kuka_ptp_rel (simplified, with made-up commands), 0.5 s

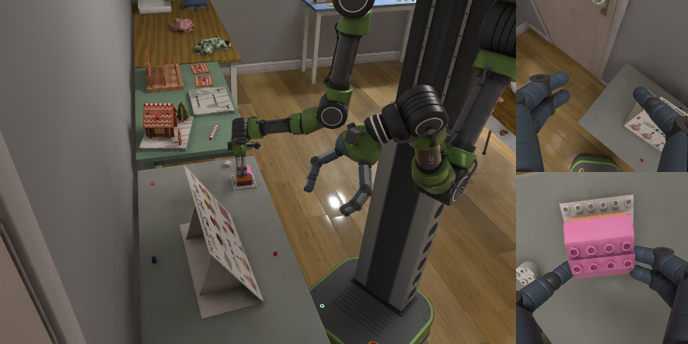R joints 57 -3 78 -40 -64 -99, 237 -563 807, 2 1 -100, 55 84 2, 57, tips 0 -37 138, 12 37 139, -12 37 140. L joints 0 19 129 40 -97 102, 619 149 1308, 71 0 -71, 6 -100 6, 71, tips 0 44 145, 12 -44 146, -12 -44 146. Torso joints 790. Base. Camera 1168 528 1843, -56 -59 -59, -73 69 0

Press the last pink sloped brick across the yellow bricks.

R: PTP_REL {A1 -0.17, A2 1.09, A3 -3.77, A4 -0.90, A5 1.89, A6 2.04}
R: GRIP(42.1)
L: PTP_REL {A1 -0.18, A2 0.11, A3 -0.18, A4 -0.18, A5 0.06, A6 0.02}
